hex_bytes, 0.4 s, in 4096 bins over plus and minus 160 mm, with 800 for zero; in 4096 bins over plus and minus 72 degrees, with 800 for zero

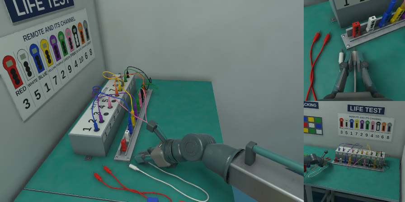R -52 511 470, -69 59 42, 52 0 85, 10. Base. Camera 538, -2 53 85, 100 4 0

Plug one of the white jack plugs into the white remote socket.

B1084967184958779AFFF800800800
